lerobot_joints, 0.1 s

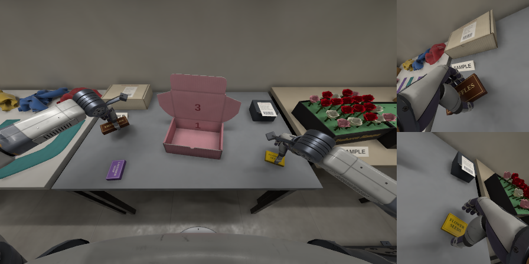R joints 7 66 -19 133 30 -85 68, 441 -343 58, 0 -1 -100, 92 -39 0, 81, tips 15 -1 124, 21 95 125, 4 95 125, -12 95 122, -28 96 107. L joints 64 65 -70 101 44 -74 72, 592 404 85, 1 -1 -100, -84 -54 0, 53, tips 16 -8 125, 21 -76 125, 4 -76 125, -13 -76 121, -27 -90 109. Torso joints 636. Base. Head 0 50. Camera 127 0 563, 65 0 -76, 0 -100 0
{"right_j1.pos": 7.0, "right_j2.pos": 66.0, "right_j3.pos": -18.8, "right_j4.pos": 132.8, "right_j5.pos": 30.5, "right_j6.pos": -84.8, "right_j7.pos": 68.2, "right_grip.pos": 84, "right_thumb_x.pos": 14.9, "right_thumb_y.pos": -0.7, "right_thumb_z.pos": 124.1, "right_index_x.pos": 20.9, "right_index_y.pos": 95.0, "right_index_z.pos": 125.2, "right_middle_x.pos": 4.0, "right_middle_y.pos": 94.6, "right_middle_z.pos": 125.0, "right_ring_x.pos": -12.4, "right_ring_y.pos": 95.2, "right_ring_z.pos": 121.8, "right_little_x.pos": -27.6, "right_little_y.pos": 95.6, "right_little_z.pos": 106.8, "left_j1.pos": 64.4, "left_j2.pos": 64.9, "left_j3.pos": -70.3, "left_j4.pos": 100.8, "left_j5.pos": 43.9, "left_j6.pos": -74.3, "left_j7.pos": 72.3, "left_grip.pos": 55, "left_thumb_x.pos": 15.5, "left_thumb_y.pos": -8.4, "left_thumb_z.pos": 124.5, "left_index_x.pos": 20.6, "left_index_y.pos": -76.2, "left_index_z.pos": 125.3, "left_middle_x.pos": 4.0, "left_middle_y.pos": -76.0, "left_middle_z.pos": 125.4, "left_ring_x.pos": -12.7, "left_ring_y.pos": -75.7, "left_ring_z.pos": 121.2, "left_little_x.pos": -27.5, "left_little_y.pos": -90.0, "left_little_z.pos": 109.0, "t1.pos": 635.5, "forward.pos": 0.0, "left.pos": 0.0, "turn_left.pos": 0.0, "pan.pos": 0.0, "tilt.pos": 49.8}

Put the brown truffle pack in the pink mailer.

{"right_j1.pos": 7.0, "right_j2.pos": 66.0, "right_j3.pos": -18.8, "right_j4.pos": 132.7, "right_j5.pos": 30.5, "right_j6.pos": -84.7, "right_j7.pos": 68.2, "right_grip.pos": 84, "right_thumb_x.pos": 15.7, "right_thumb_y.pos": -1.3, "right_thumb_z.pos": 124.2, "right_index_x.pos": 20.9, "right_index_y.pos": 95.3, "right_index_z.pos": 125.3, "right_middle_x.pos": 4.0, "right_middle_y.pos": 94.7, "right_middle_z.pos": 125.0, "right_ring_x.pos": -12.4, "right_ring_y.pos": 95.3, "right_ring_z.pos": 121.8, "right_little_x.pos": -27.8, "right_little_y.pos": 96.6, "right_little_z.pos": 106.6, "left_j1.pos": 66.9, "left_j2.pos": 63.9, "left_j3.pos": -69.3, "left_j4.pos": 104.1, "left_j5.pos": 46.1, "left_j6.pos": -78.1, "left_j7.pos": 70.3, "left_grip.pos": 39, "left_thumb_x.pos": 14.8, "left_thumb_y.pos": -22.0, "left_thumb_z.pos": 123.6, "left_index_x.pos": 20.6, "left_index_y.pos": -68.4, "left_index_z.pos": 124.3, "left_middle_x.pos": 4.1, "left_middle_y.pos": -71.1, "left_middle_z.pos": 124.5, "left_ring_x.pos": -12.6, "left_ring_y.pos": -73.5, "left_ring_z.pos": 120.8, "left_little_x.pos": -27.4, "left_little_y.pos": -90.2, "left_little_z.pos": 109.0, "t1.pos": 635.4, "forward.pos": 0.0, "left.pos": 0.0, "turn_left.pos": 0.0, "pan.pos": -0.1, "tilt.pos": 49.8}
